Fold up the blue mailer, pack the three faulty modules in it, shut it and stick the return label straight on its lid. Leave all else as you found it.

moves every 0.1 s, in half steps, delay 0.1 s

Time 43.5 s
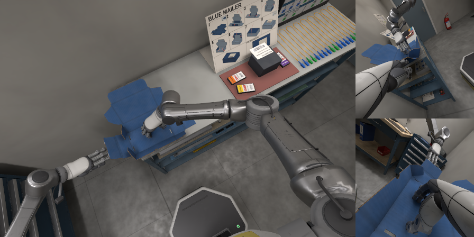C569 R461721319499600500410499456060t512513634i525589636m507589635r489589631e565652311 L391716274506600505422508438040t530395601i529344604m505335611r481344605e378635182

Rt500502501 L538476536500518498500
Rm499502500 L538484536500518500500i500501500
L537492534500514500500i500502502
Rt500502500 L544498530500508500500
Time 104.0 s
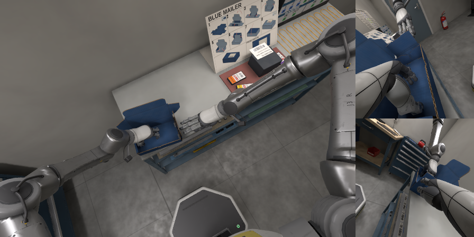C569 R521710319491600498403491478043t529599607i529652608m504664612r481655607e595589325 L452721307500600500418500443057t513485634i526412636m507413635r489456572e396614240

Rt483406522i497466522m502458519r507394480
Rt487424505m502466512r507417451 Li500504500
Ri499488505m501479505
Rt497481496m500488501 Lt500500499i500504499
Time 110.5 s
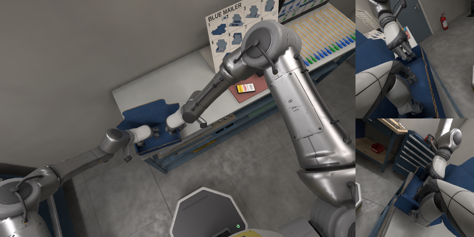C569 R487716318500600500405500469004t517539632i525559633m506559631r489547561e551589326 L452721307501600501418501443055t513486635i526415636m507414636r489456572e396614239

R498486499t502534484i497484494m499488495 Lm500498501
Rt501535483i498482493m499486494 Lt500498500i499499500
Rt501535482m500485493 Lt500498499
Rt501536482 Li499499500m500498501
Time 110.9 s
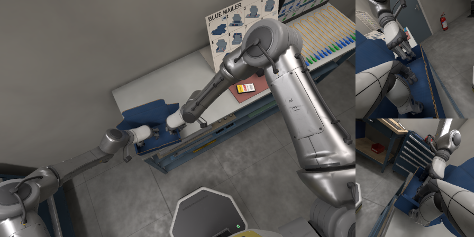C569 R487715318500600500405500469003t517539633i527558634m505559633r489547561e551588326 L452721307501600501418501443055t513485635i526414636m507414635r489456572e395614239

Rt501537482i493484493 Li499498500
R500492498t501538481i492485493m496487493
R500498498t500533485i493488495m496490495 Lm500498501
R500508498t499529488i495488495m496492496
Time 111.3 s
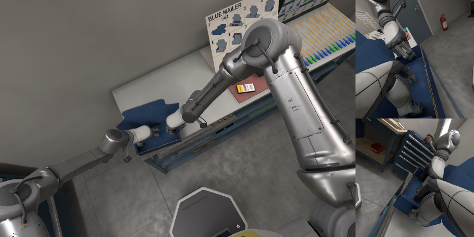C569 R486715318500600500405500470003t517539633i527558635m510558633r489547561e551588326 L452721307501600501418502443056t513485634i525414635m507413635r489456572e395615239

R498516499t499525490i496490496m497493497 Li500499500
R498520499t498523491i498490496
R498530499t498522492i499491497m500494498
R498536499t502522492
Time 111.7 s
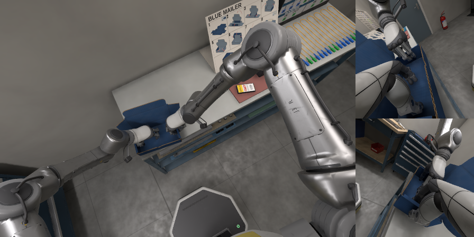C569 R486717318500600501405500470004t517538634i525558635m506558633r489547561e551590326 L452721307500600501418501443056t513485634i525413635m507413635r489456572e396614239

R500536498t502521492i498492497m500495498 Li501499500
R500534498t502522492m499496498
R501538498t502521492
R501540498t502522493
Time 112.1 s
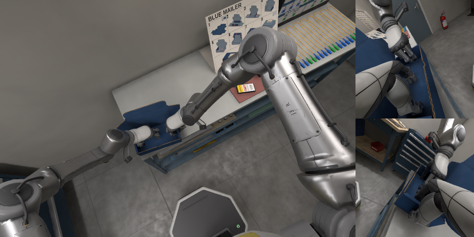C569 R486720318500600502405500469005t516536634i525556634m507557632r489547558e549592325 L452721307500600501418500443056t513485634i525413635m506413635r489456572e396615240

R503540497t502522493i499495498
R500500502498500500500t502523493 L499502502500500500500
Rt502523492 Li501501500m501500501
Rt502521493i498493497
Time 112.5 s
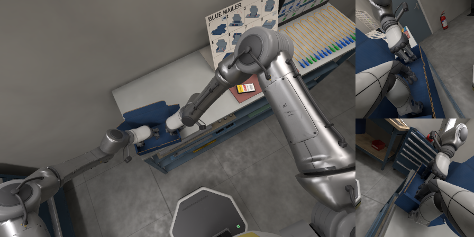C569 R485720319500600504405502469005t516537634i525557635m506558633r489547559e547591325 L451721308500600502418501443055t513484634i526413635m507413635r489456572e396615239

Rt502522492i498494497 Lt500500501
Rt502521492 Li499500501
R504504493494502499500t502521492 L504498493i499500500
R508502490492502500500t502521492 L505492488498500499500
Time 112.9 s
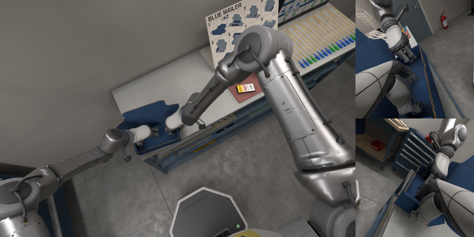C569 R485720319500600503405501469005t516537634i525557634m506558633r489547559e547591325 L451721308500600501418500443055t513484634i526413636m507413636r489456572e396614239

R508502492492498500500t502520492 L503488489496496499500m500499500
R502504501492490502500t502520493 L499492494498486500500m500500499
R495504514496484501500t502519493i499492497 L498496499500480500500t500500499m499501499
R491504521498480500500t502519493 L498498499500478500500
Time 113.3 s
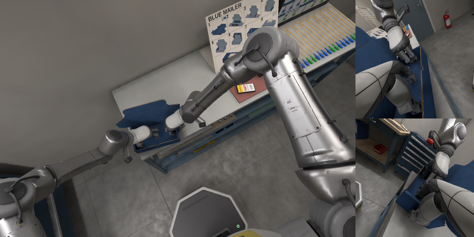C569 R485720319500600500407499464005t516538634i525559635m506558633r489547559e554595326 L451720306500600500422500437056t513485635i525413635m507412636r489456572e395611239

R488504519498480500500t501519493 L496500499500478500500
R494502516498484500500t501519493 L494500499500478500500t500501500
R496502507498490500500t501519493i498491496 L496500499500482500500
Rt501519493
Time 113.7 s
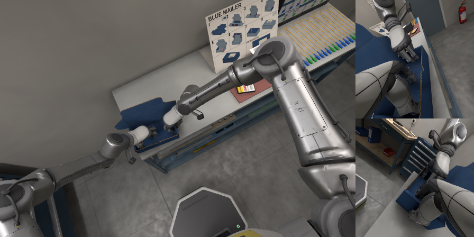C569 R483720323500600500412499452005t516538634i525559635m506558633r489547559e563605327 L450719306500600499433500425056t513485634i525413635m506413635r489456572e394611238

Rt501519493
Rt501519494
Rt501519494
Rt501519494
Rt501519493
R501502498t501519493 L503500497
Rt501519493
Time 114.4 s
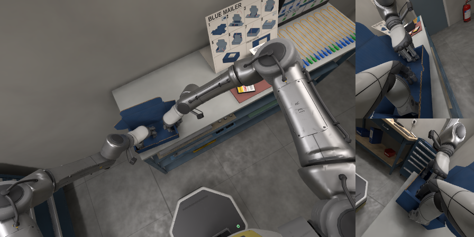C569 R483720323499600500412499452005t516538634i525559635m506558633r489547559e564607327 L450720306500600500435500424056t513485634i525413635m506413635r489456572e394611237

Rt501519493
Rt501519493
Rt501519493
Rt501518493 B500499500
Rt501518493 B501493500
Rt501518493 B502482500
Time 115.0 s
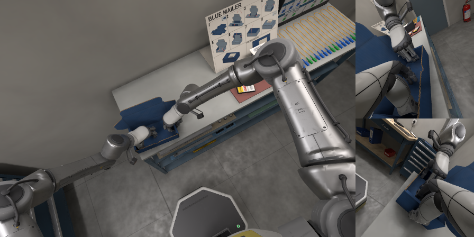C569 R483720324499600500412499452005t516538634i525559635m506558633r489547559e564607327 L451720306500600500435500424056t513485634i525413635m506413635r489456572e394611237

Rt501519494 B504470500
Rt501519493 B506458500
Rt501519493 B507449500
Rt501519493 B508442501
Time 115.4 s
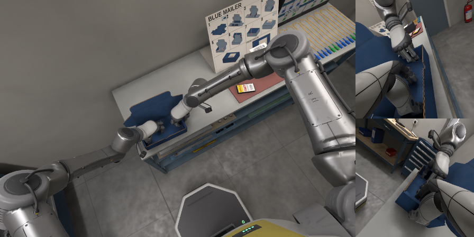C569 R494720332500600500413500451005t516538634i525559634m506558633r489547559e574607334 L462720315501600500435500424056t513485634i525413635m506413635r489456572e404611245

Rt501519493 L502498500 B508438501
Rt501519493 B508437501
R501502496498500499500t501519493 B508439500
R503502495t501519493 B507444500
